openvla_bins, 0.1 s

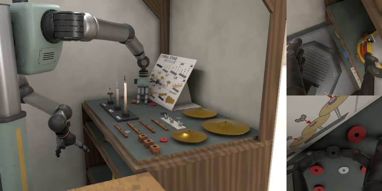R 4 28 1703, 1 98 22, -12 22 -97, 26, tips 0 -25 129, 23 95 135, 0 19 130, -23 96 135. L -356 280 1402, 12 68 73, 99 -5 -12, 126, tips 0 76 145, 23 -74 147, 0 -74 147, -23 -74 147. Base. Camera 1254, -1 -97 -24

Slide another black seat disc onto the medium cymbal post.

128 122 127 128 128 128 23 128 128 128 128 128 128 128 128 128 128 128 128 128 128 128 128 128 128 255 128 128 128 128 128 128 128 128 128 128 128 128 128 128 128
